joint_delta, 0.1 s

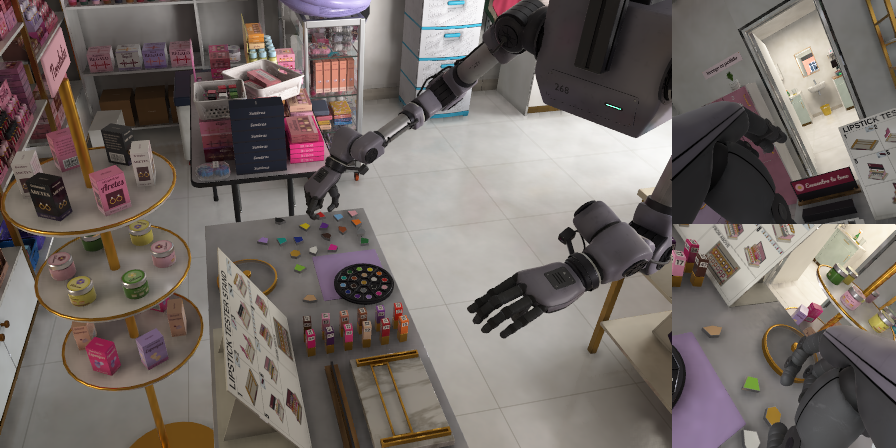R joints -16 44 92 41 -38 3, 399 -525 152, 0 0 -100, 100 -1 0, 22, tips 15 21 108, 23 71 110, 5 44 74, -11 40 66, -27 38 59. L joints 10 0 120 22 -65 -4, 570 187 407, 43 -33 -84, -86 13 -50, 96, tips 15 12 123, 26 -105 124, 5 -106 125, -16 -106 122, -40 -102 103. Torso joints 690. Base. Camera 1229 570 1102, -51 -63 -58, -78 63 0

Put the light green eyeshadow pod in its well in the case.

R498503500502503501501t500500500i500500500m500500500r500500500l500500500 L499498501498499499500 B493489522
